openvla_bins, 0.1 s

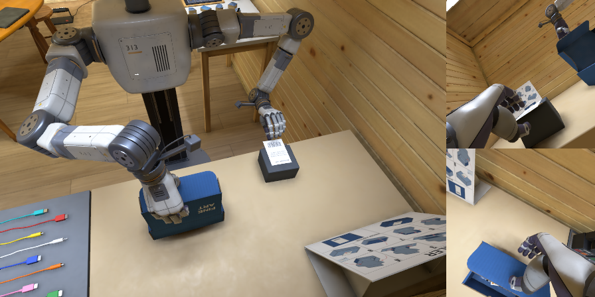R -108 119 641, 7 16 99, 25 95 -17, 51, tips 15 14 124, 21 80 125, 4 80 125, -13 81 122, -28 82 109. L 188 -48 1001, 17 98 -11, -12 13 98, 32, tips 15 -23 124, 21 -70 125, 4 -71 125, -12 -71 122, -28 -73 109. Base. Camera 1646, 2 -60 -80

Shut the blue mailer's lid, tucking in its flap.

127 129 135 127 128 128 131 128 128 128 128 127 128 128 128 128 128 128 128 128 128 128 128 128 128 128 128 128 86 128 128 128 128 128 128 128 128 128 128 128 128 128 128 128 128 128 128
